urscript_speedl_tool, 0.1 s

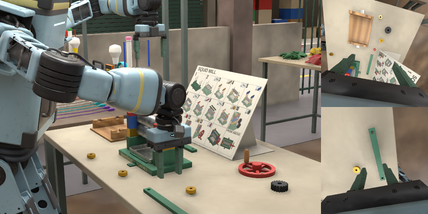R 15 452 1181, 0 100 0, -87 0 -50, 45. L -45 225 1881, -1 100 0, 87 1 49, 106. Base. Camera 544, 0 23 97, 100 2 0

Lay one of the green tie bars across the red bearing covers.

speedl(in_tool([0.059, 0.038, 0.047, -0.03, -0.01, 0.00]), a=5) # right
rq_move(150) # right
speedl(in_tool([0.000, 0.000, 0.000, 0.00, 0.00, 0.00]), a=5) # left
rq_move(10) # left
set_base([0.000, 0.000, 0.00])
